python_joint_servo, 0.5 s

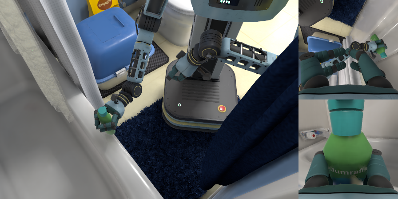R joints -17 14 5 73 50 37 63, 450 -467 145, 87 -49 1, -49 -87 0, 2, tips 19 -11 127, 19 7 125, -19 8 126, -19 -11 126. L joints 51 0 -81 103 55 -79 -110, 268 -188 284, -8 -43 -90, 91 -40 11, 0, tips 2 0 133, 19 -13 105, -19 -12 106, -19 12 106. Torso joints 523. Camera 792 -220 1007, -49 -6 -87, -11 99 0
right.servo_j([-0.297, 0.248, 0.089, 1.270, 0.866, 0.647, 1.107])
right.gripper.move(0.002)
right.move_thumb(0.019, -0.011, 0.127)
right.move_index(0.019, 0.007, 0.125)
right.move_middle(-0.019, 0.008, 0.126)
right.move_ring(-0.019, -0.011, 0.126)
left.servo_j([0.892, -0.005, -1.421, 1.790, 0.958, -1.379, -1.921])
left.gripper.move(0.000)
left.move_thumb(0.002, 0.000, 0.133)
left.move_index(0.019, -0.013, 0.105)
left.move_middle(-0.019, -0.012, 0.106)
left.move_ring(-0.019, 0.012, 0.106)
torso.move(0.523)

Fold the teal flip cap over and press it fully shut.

right.servo_j([-0.061, 0.214, 0.092, 0.899, 0.858, 0.774, 1.142])
right.gripper.move(0.000)
right.move_thumb(0.019, 0.000, 0.123)
right.move_index(0.019, -0.011, 0.117)
right.move_middle(-0.019, -0.010, 0.117)
right.move_ring(-0.019, 0.010, 0.117)
left.servo_j([0.892, -0.005, -1.421, 1.792, 0.958, -1.379, -1.920])
left.move_index(0.019, -0.013, 0.106)
left.move_middle(-0.019, -0.013, 0.106)
left.move_ring(-0.019, 0.013, 0.106)
